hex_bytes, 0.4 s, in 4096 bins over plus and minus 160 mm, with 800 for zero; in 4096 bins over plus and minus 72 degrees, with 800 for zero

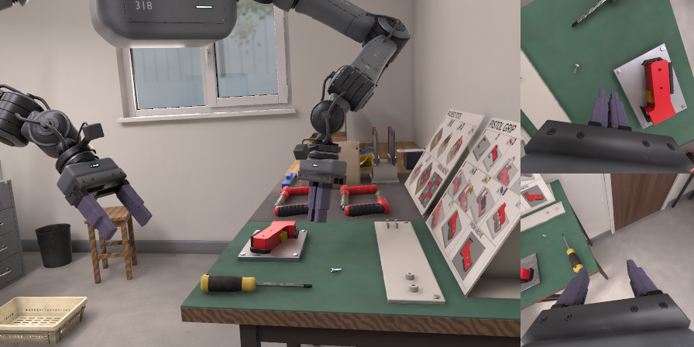R -234 193 711, 62 71 -34, -49 0 -87, 68. L 105 260 917, -16 98 -14, -65 0 76, 8. Base. Camera 350, -1 17 99, 100 6 0

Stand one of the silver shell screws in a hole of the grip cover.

8008008008008008004618829667818049DA7F1F20800800800
